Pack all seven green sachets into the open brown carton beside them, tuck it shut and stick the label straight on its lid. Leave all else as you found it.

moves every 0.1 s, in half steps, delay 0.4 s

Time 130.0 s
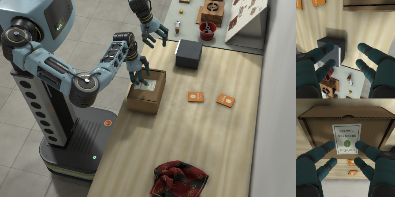C554 R489792492529596494522500597042t519470632i519529631m481529632r481471631e442727426 L507780535536593491410537521049t518533631i519468631m481468631r481532631e468731614

R487472369498484490500
R487474390498486490500m500501500
R490478414499488492500
R492486448
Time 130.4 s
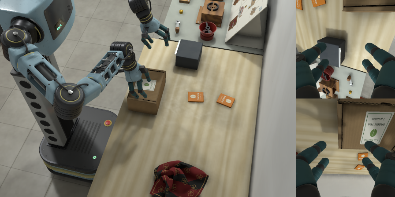C554 R489786472531595495517500599068t519457631i519542631m481542631r481458631e431722411 L507780535536593491410537522069t518543631i519457631m481458631r481542631e468731614

R495492475
R497498492498500499500
hold
hold
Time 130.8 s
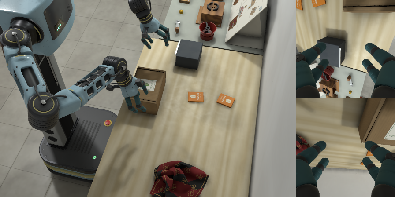C554 R487781453537593498508499600069t519457631i519543631m481543631r481457631e416717399 L506780535536593491410537522070t518543631i519457631m481458631r481542631e468731614

hold
hold
R499498502
hold
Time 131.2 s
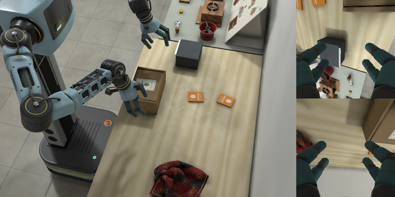C554 R487781450538593498507499600069t519457631i519543631m481543631r481457631e412716398 L507780535536593492410537522070t518543631i519457631m481458631r481542631e468731614

hold
hold
hold
hold
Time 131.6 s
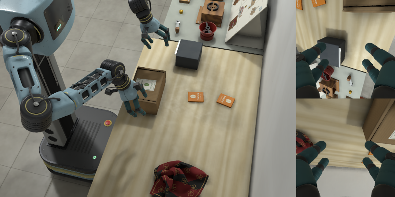C554 R487781450538593498507500600069t519457631i519543631m481543631r481457631e413716398 L506780535536593492410537522070t518543631i519457631m481458631r481542631e468731614

hold
hold
hold
hold
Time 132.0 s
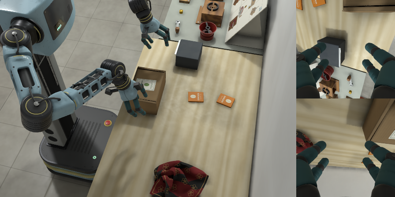C554 R487781450538593498507500600069t519457631i519543631m481543631r481457631e413716398 L507780535536593492410537522070t518543631i519457631m481458631r481542631e468731614

done
